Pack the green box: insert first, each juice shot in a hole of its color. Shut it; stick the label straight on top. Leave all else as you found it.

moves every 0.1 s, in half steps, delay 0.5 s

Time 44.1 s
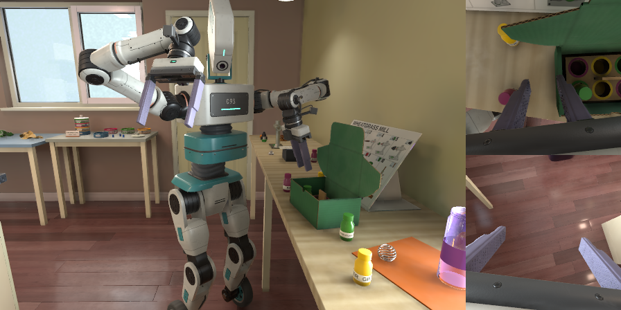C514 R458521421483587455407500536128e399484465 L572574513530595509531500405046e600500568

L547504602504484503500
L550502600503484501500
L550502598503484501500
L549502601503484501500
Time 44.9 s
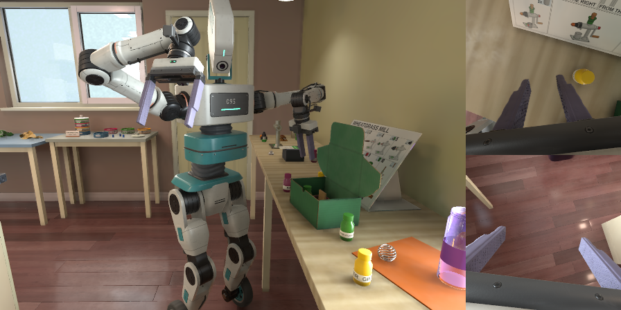C514 R458521421483587455407500536128e399484465 L589575558523596515552501414046e606507619

L542498605504484498500
L539498604503486496500
L535496606503486496500
L534494607504484495500e419498561
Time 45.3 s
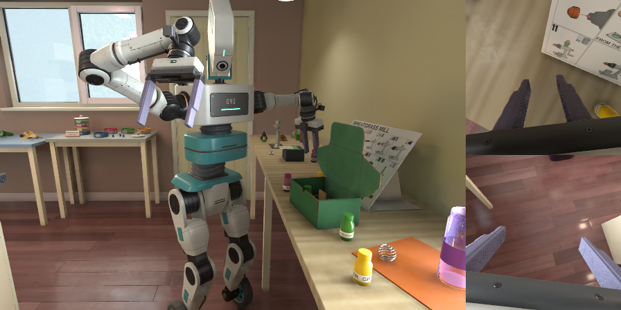C514 R458521421483587455407500536128e399484465 L598575577520596518560502420046e599513639

L532494608504484495500e421470551
L531494606504486495500e420458546
Re500500500 L531492606503486494500e424464536
L534492607503486494500
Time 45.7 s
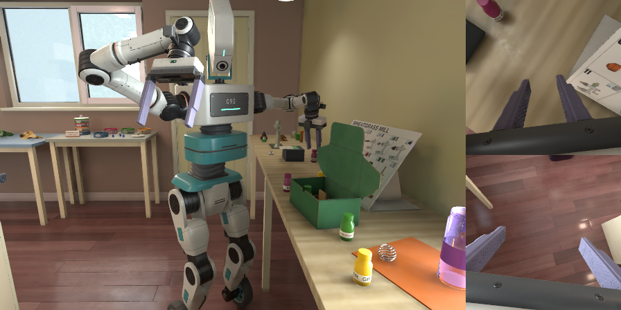C514 R458521421483587455407500536128e399484465 L607575600519596521569502428046e582521659

L530492600502486495500
L518496560
L506498520
L500500500
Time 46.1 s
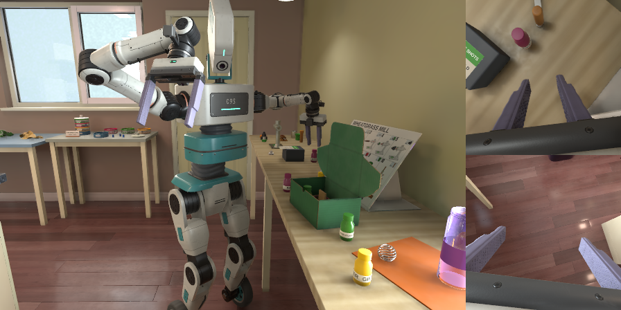C514 R458521421483587455407500536128e399484465 L615573626518595526578502437046e560515673

L499500498502498499500
hold
hold
L506530511
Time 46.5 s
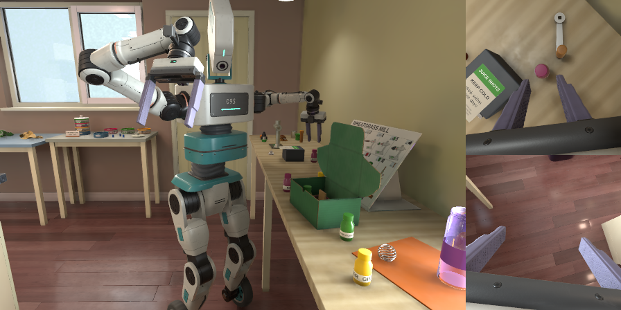C514 R458521421483587455407500536128e399484465 L619572643519594527582500443046e552514675

L510558519
L512564523e495508503
L512556519e498510501
L509546513e501508502
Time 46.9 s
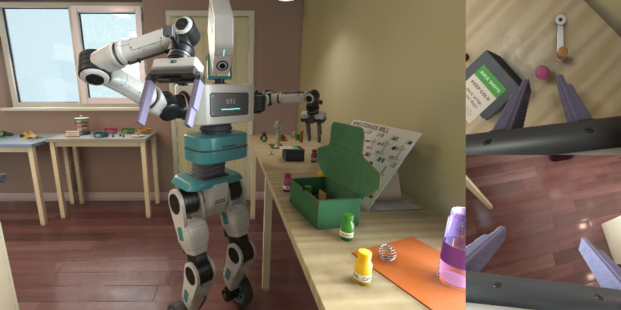C514 R458521421483587455407500536128e399484465 L619572643519594528583500444046e552514675

L508536511
L506520506
L501508502
hold
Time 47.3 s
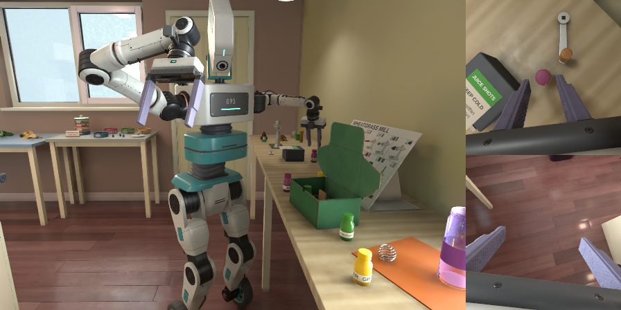C514 R459521421483587455407500536128e399484465 L622583647519594528583500444046e551515676

L500500500500500500478
hold
hold
hold
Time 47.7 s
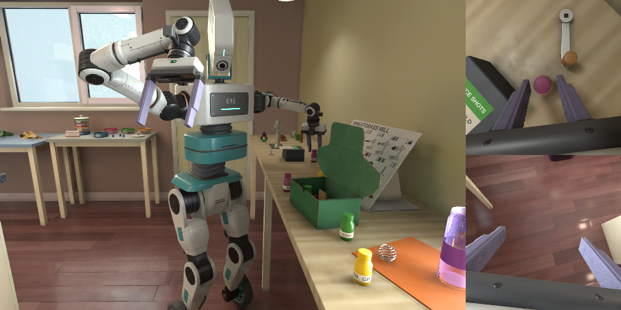C514 R458521421483587455407500536128e399484465 L623590648519594528583500444046e552516675

hold
hold
hold
L500498500500500500496
hold
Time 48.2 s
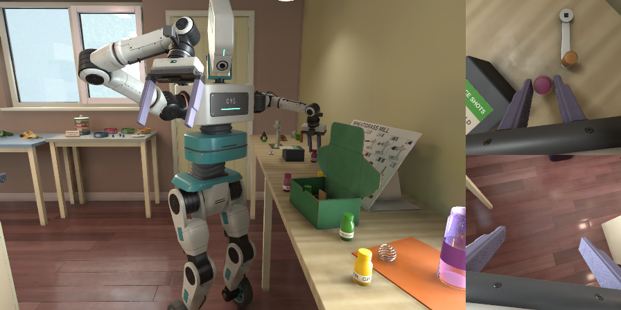C514 R458521421483587455407500536128e399484465 L623590649519594528583500444028e552516675

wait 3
L500454500
L500410500
L497392499e496492500
L497396495
L492422472498502501500
L487452446496504500500e521486493
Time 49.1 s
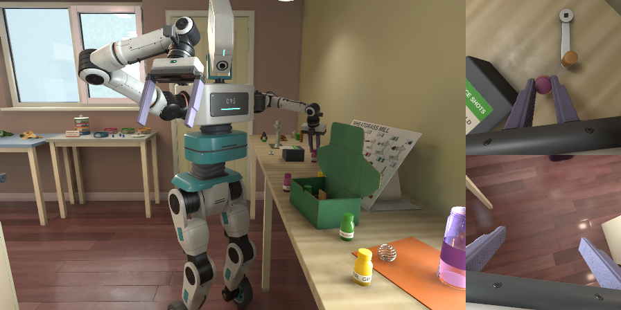C514 R459521421483587455407500536128e399484465 L623586649519594528583500444027e551515676

L479480418493504499500e529496491
L473498401491504500500
L474506394490506498500
L473508392488506499500
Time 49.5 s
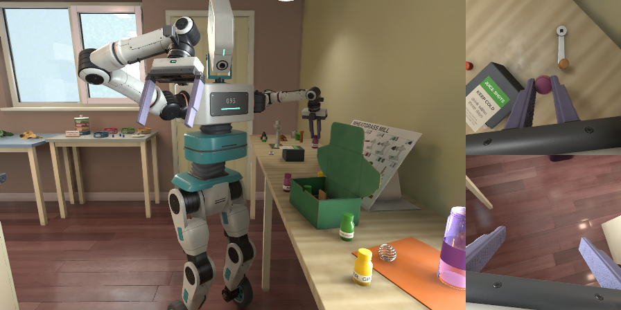C514 R458521421483587455407500536128e399484465 L623566647519594528583500444027e551514676

L471506393488506499500
L472506395489506501500
L470506396491506500500
L469504394493504499500
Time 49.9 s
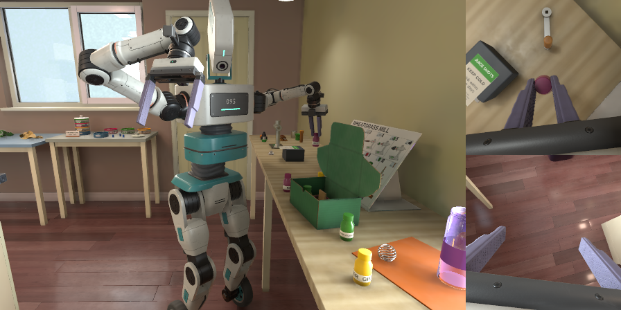C514 R458521421483587455407500536128e399484465 L617563626521595521580495440027e560513672

L467502395495504498500
L468502397496506500500
L465500399497506499500
L461498401499504498500
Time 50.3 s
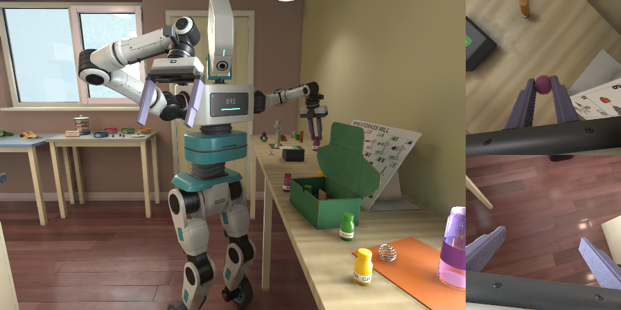C514 R458521421483587455407500536128e399484465 L611564603522597513578491438027e574513665

Re502500499 L458496403502504499500e571506381
L455494402502504499500e559498372
L451492404502504499500e545486370
L447494408504504500500e530466373
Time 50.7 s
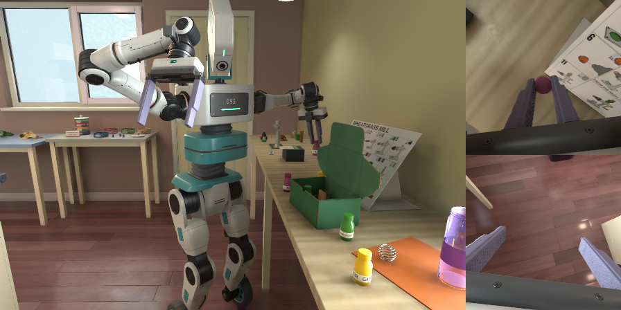C514 R458521421483587455407500536128e399484465 L603565581524597510575488435027e593514647

L445490409504506500500e514448373
L445488414504506500500e498434381
L454490422504504500500e484410405
L468490435e471406427
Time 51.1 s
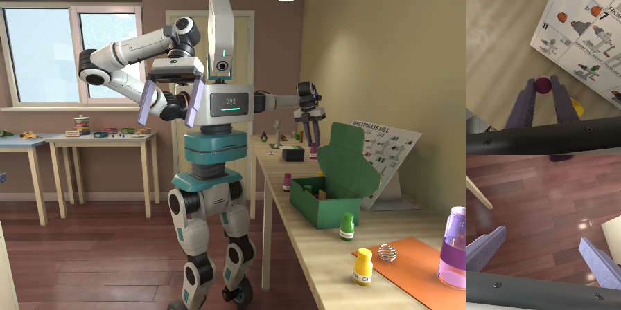C514 R459521421482587455407500536128e399484465 L593564560525596511573489433027e606514619

L473490440503502501500e473436435
L475490427504504503500e464446424
L479488409505506502500e452444412
L491486396504506500500e449460412
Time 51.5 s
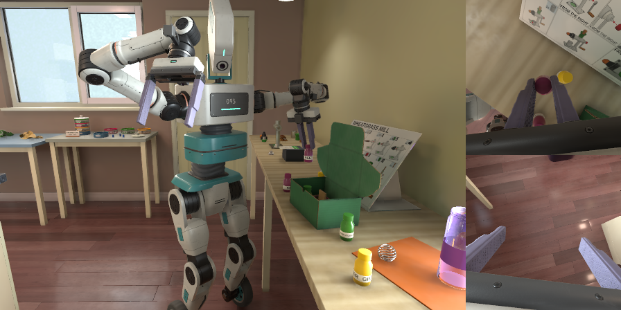C514 R458521421483587455407500536128e399484465 L583562543526595515571492430027e608504598

L501490395503504501500e455490415
L514498398503504501500e462510420
L523506398503506501500e461522421
L526516398503506501500e456532421
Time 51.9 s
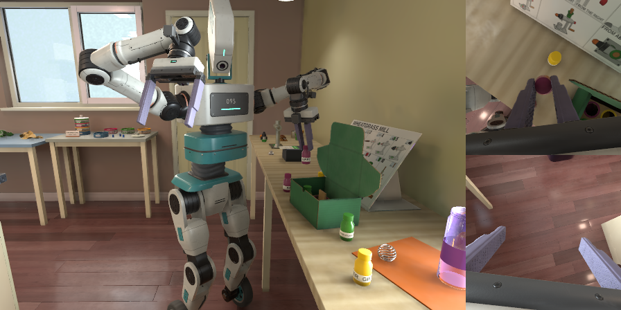C514 R459521421482587455407500536128e399484465 L577559525526595518569495428027e598485576

L527524405504506500500e453540423
L519520438e466530448
L510510477e489512483
Le503504501
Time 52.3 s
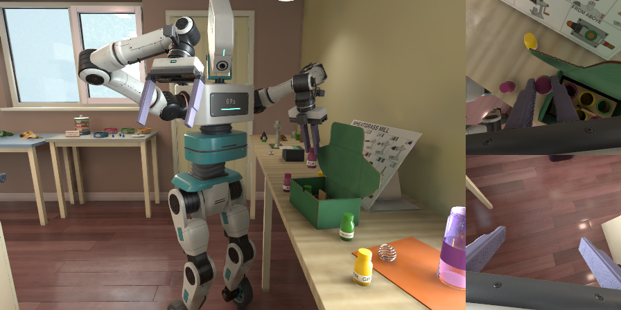C514 R459521421483587454407500536128e399484465 L579559502526594521567498426027e588486558

hold
L498504501
L499536498
L499576498
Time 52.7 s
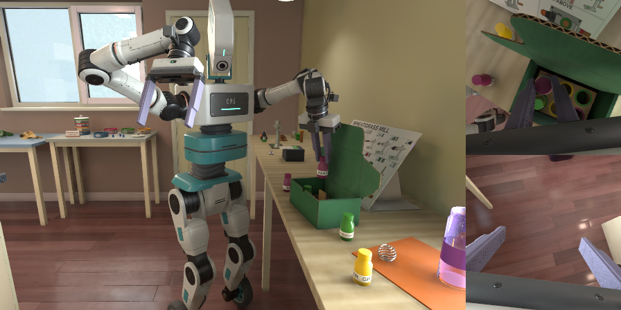C514 R458522421483587455407500536128e399484465 L583562488526594523566500425027e581491546

L500586500e504536491
L500568500
L497548499
L500538500
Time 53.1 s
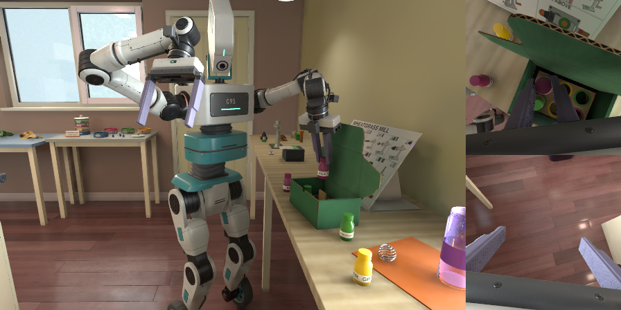C514 R458521421483587455407500536128e399484465 L583563488526594522565500424027e581492547

L502538499
L500540500
L500530500
hold
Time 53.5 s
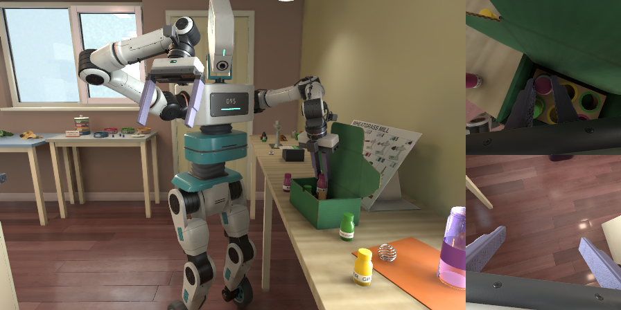C514 R458521421483587455407500536128e399484465 L583579488526594523565500424027e582499545

L500500500
hold
L500500500500500500513
hold
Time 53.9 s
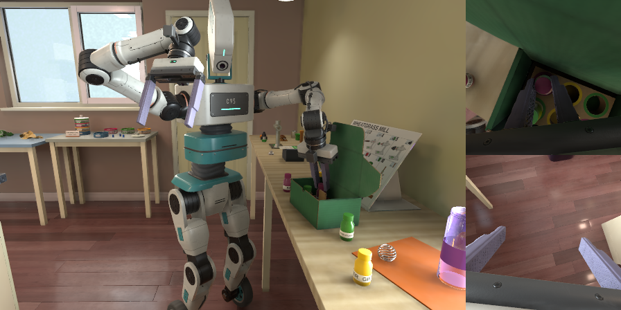C514 R459521421483587455407500536128e399484465 L583588488526594523565500424027e582504543

hold
hold
L498496501
L496464497
L494426497500500500507
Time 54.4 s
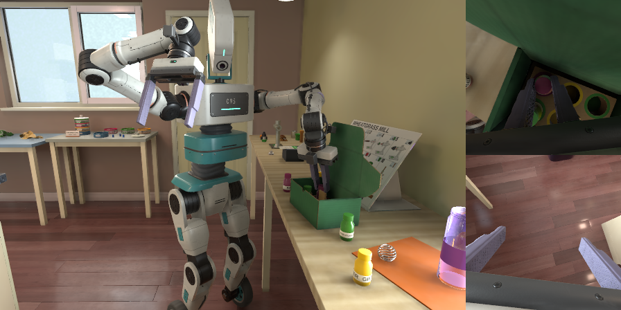C514 R458521421483587455407500536128e399484465 L583589488526594522565500424039e582505543

L493424508499508503500e505450518
L491450525500518504500e519458533
L493476542498528505500e536472547
L493492551498532505500e541478557
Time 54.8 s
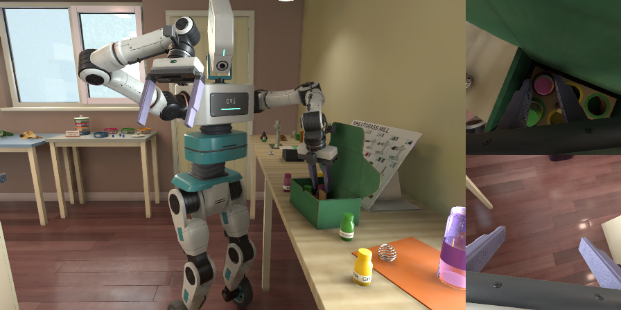C514 R459521421483587455407500536128e399484465 L583586488526594522565500424040e582503544

L493498556498534505500
L493498556500536504500
L495498555500536504500
L496500556500534504500
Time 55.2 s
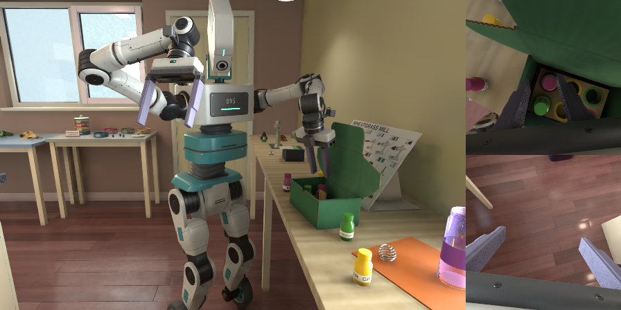C514 R458521421483587455407500536128e399484465 L581574491526595519558500419047e584496548

L496500556500534504500
L497498554499536503500
L498498553500536500500
L501500554500534500500
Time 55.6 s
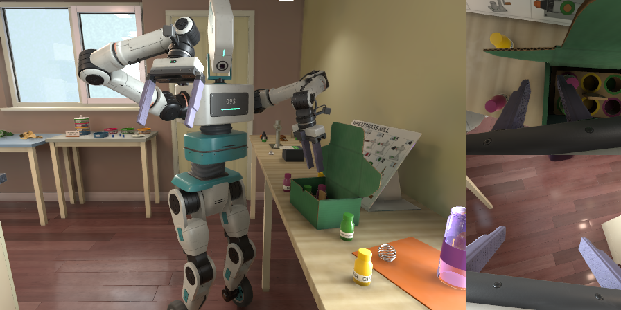C514 R458521421483587455407500536128e399484465 L580573503527596510534500406047e593492560

L505498552500534500500
L508498550499536498500e513500568
L511498546501536497500
L517498541501534497500
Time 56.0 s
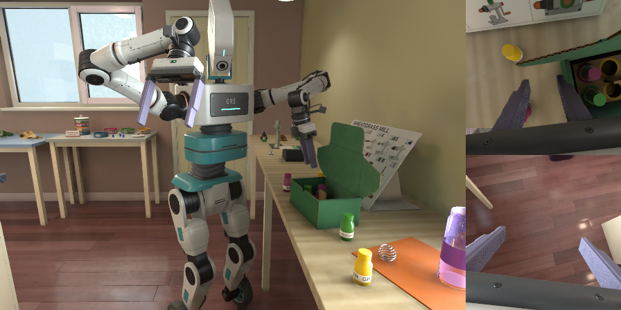C514 R458521421483587455407500536128e399484465 L579573517527596501504500400047e601491577

L525500534500534496500
L534500530499534494500
L542498523499536494500
L544498520499534494500
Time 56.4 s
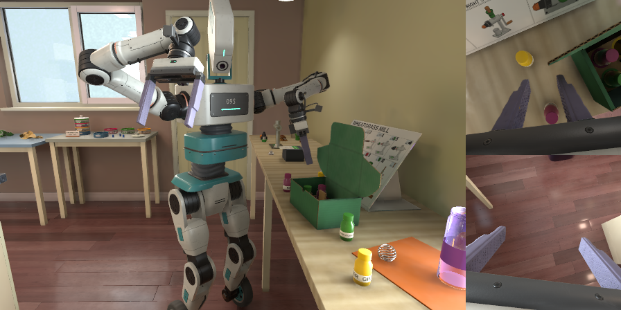C514 R458521421483587455407500536128e399484465 L580573527527596493480499402047e604492589

L532500513499522494500
L514500504
hold
hold
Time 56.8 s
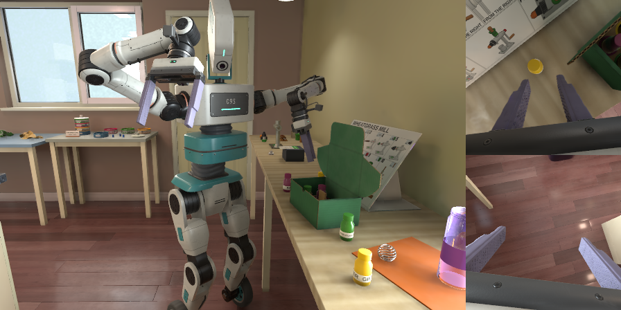C514 R458521421483587455407500536128e399484465 L586572534528595485455499411047e606495605

L513542491500500500500
L525584482e508522477
L523588483e508518477
L518564486e507516483
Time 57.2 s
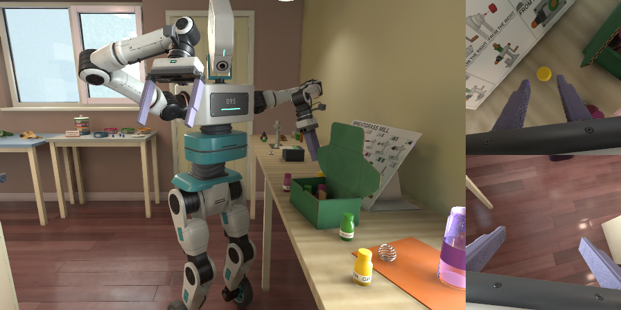C514 R458521421483587455407500536128e399484465 L592572536528594480444500417047e605500616

L511534494500500500500
hold
hold
L497500499500500500478
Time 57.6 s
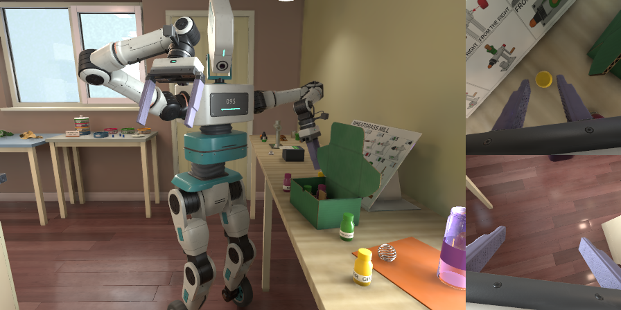C514 R459521421483587455407500536128e399484465 L595584533528594481444500417047e606502613

hold
L500500500
hold
hold
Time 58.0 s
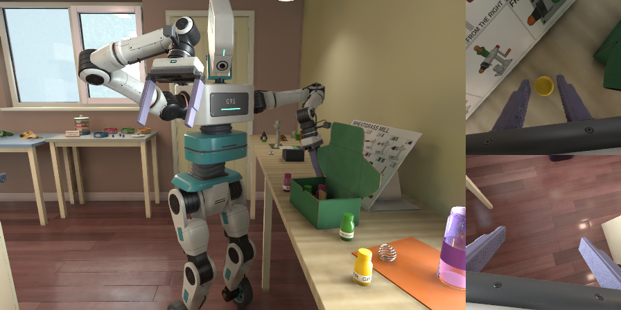C514 R458521421483587455407500536128e399484465 L597590532528594481444500417047e607504611

L500500500500500500496
hold
hold
hold
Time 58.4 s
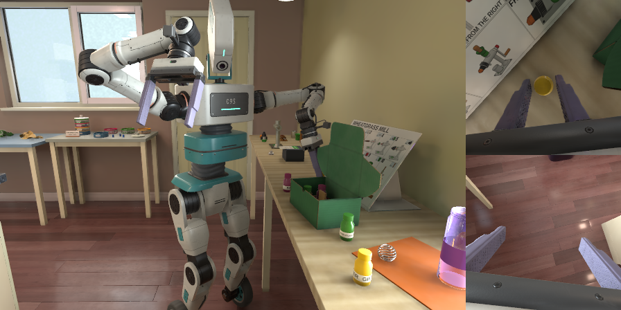C514 R458521421483587455407500536128e399484465 L597590532528594481444500417032e607504610

hold
L500454500
L500408500
L500388500
L496396500500498500500e490460515
L473418501501492502500
L445444499502484504500
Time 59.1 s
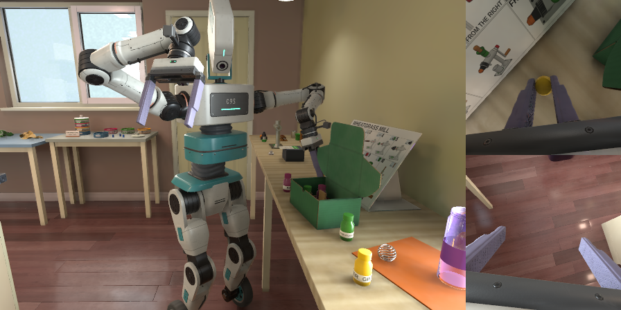C514 R459521421483587455407500536128e399484465 L597586532528594481444500417026e607503611

L427466486505474504500
L423482466505466504500
L436490439502464504500
L455492420502464504500e470462378
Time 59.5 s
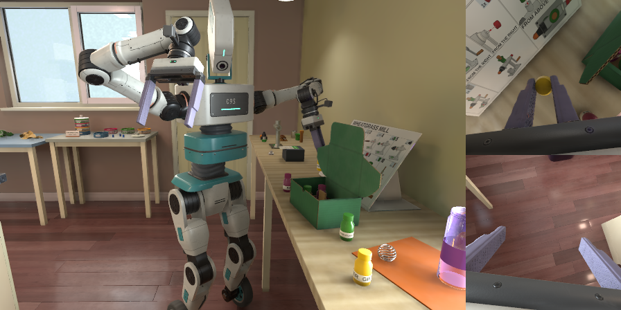C514 R459521421483587455407500536128e399484465 L594565532528594481446500416026e605495614

L480494406501466502500e464474385
L499496399500468500500e463490395
L514502398499470498500e461502405
L525506397498472496500
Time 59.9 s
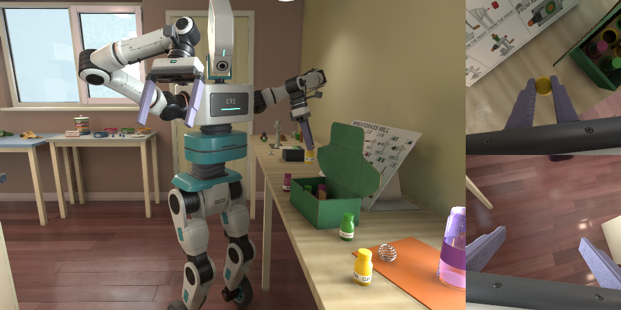C514 R458521421482587455407500536128e399484465 L580560527529595489463501407026e603488600

L529508396497472495500
L533510399497474495500
L532514402497476495500
L530516407497476495500
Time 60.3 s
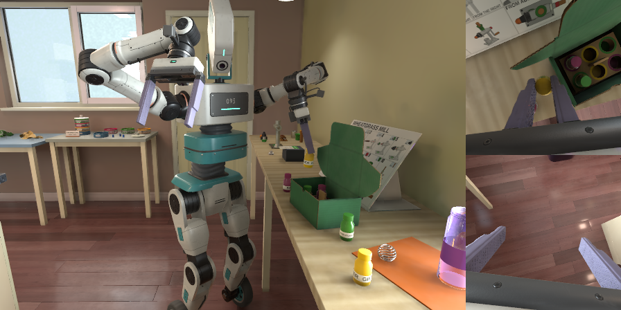C514 R458521421483587455407500536128e399484465 L577559504530595499491502400026e594482569

L520510440495484496500
L511504478
hold
hold
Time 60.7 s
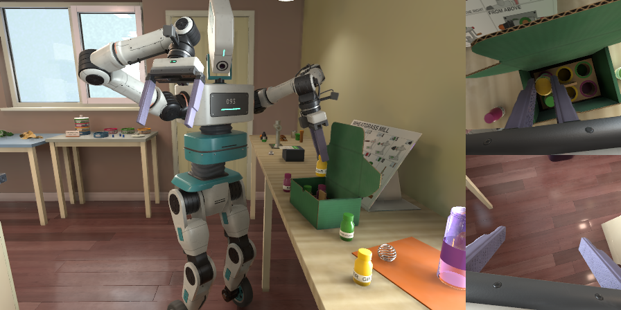C514 R458521421483587455407500536128e399484465 L583561482532595506512502401026e583488550

hold
hold
L502542499e501514493
L501584497e502534487
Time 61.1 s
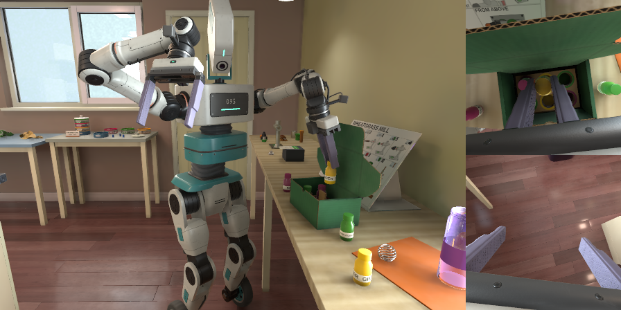C514 R458521421483587455407500536128e399484465 L585562475533594507519500402026e578492543

L499588498e503538489
L500564500
L500544500
L500536500
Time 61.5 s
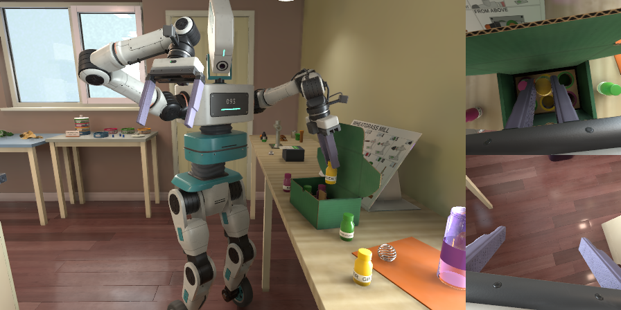C514 R458521421483587455407500536128e399484465 L586563474534594506519499402026e578492544

L500538500
L498542501
L500528500
hold
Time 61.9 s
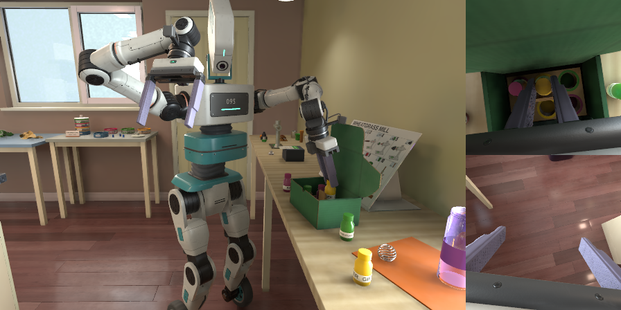C514 R458521421483587455407500536128e399484465 L586581474534594506519500402026e579500541

hold
hold
L500498500500500500513
hold
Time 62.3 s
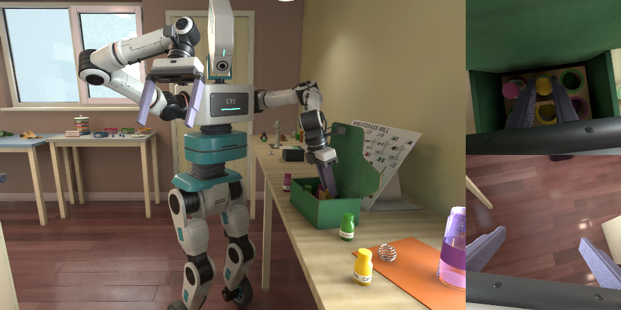C514 R459521421483587455407500536128e399484465 L586589474534594506519500402026e579504541

hold
L500500500
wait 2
L497478499
L493440499
L485424510500500500507e499450512
L474438532
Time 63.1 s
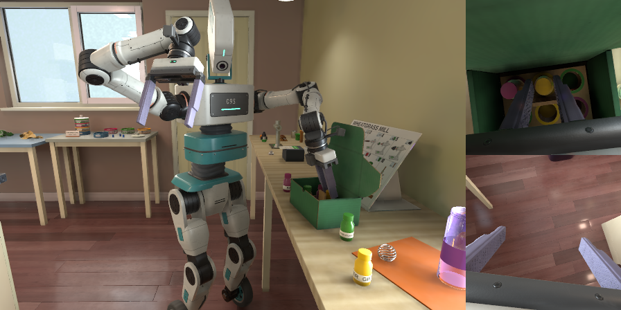C514 R458521421483587455407500536128e399484465 L586588474534594506519500402039e579504541

L465464554
L459484572
L453496582
L450498585e521472536
